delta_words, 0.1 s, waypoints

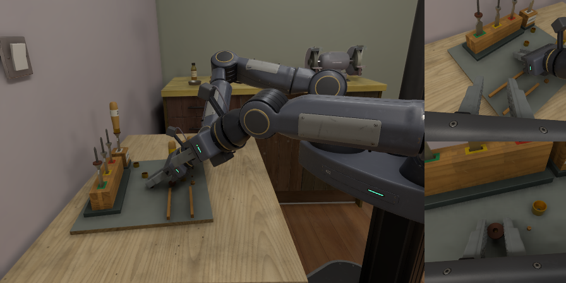R -193 402 761, -83 56 1, 1 0 100, 22. L -68 245 565, -68 55 49, 59 0 81, 31. Base. Camera 436, -1 35 94, 100 3 0

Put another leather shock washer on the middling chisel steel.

R left 19 up 46 near 4 tipaway 0 close 5 L right 0 tipaway 0 B500500500
